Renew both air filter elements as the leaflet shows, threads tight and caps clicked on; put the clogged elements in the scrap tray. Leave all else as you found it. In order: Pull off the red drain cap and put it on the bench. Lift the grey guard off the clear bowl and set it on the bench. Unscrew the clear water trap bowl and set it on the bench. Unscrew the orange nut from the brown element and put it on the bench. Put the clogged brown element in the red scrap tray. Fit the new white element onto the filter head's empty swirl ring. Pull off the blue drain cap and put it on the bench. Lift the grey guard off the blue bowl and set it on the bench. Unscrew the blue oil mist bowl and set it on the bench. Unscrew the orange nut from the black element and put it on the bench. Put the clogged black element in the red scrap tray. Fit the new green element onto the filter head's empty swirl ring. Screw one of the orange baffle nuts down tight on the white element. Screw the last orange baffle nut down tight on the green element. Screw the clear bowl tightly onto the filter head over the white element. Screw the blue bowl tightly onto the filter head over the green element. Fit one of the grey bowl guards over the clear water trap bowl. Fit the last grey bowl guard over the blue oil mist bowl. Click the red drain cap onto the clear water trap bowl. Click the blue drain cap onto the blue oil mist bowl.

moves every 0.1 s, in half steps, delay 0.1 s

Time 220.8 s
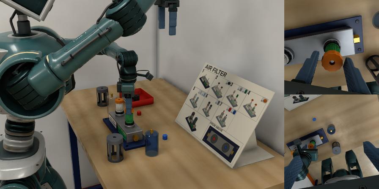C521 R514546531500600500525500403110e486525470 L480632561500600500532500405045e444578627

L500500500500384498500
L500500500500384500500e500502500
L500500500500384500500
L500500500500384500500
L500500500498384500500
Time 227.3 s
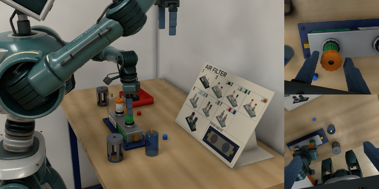C521 R514546531499600500525500403110e486524469 L480633561500600500467500594045e443586626

L500500500500396500500e500508498
L500500500500412500500
L500500500500438500460
L500500498500490500460
L500500498500542500460
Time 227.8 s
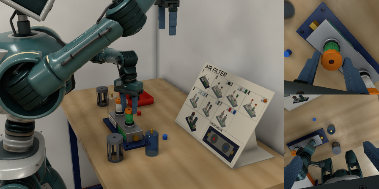C521 R514546531499600500525500403110e486525470 L480633561500600500418500557033e443588625

L500500500500578500500
L500500500500600500500
L500500500500608500500
L500500500500610500500
L498500500500610500500e503480504
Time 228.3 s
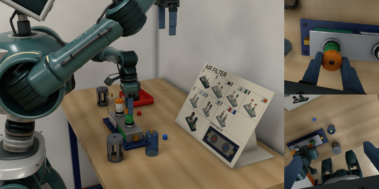C521 R514546531499600500525500403110e486525470 L480633561500600500494500600032e443586626

L498500502500608500500
L498500502500608500500
L500500502500610500500
L500500502500610500500
L500500502500608500500
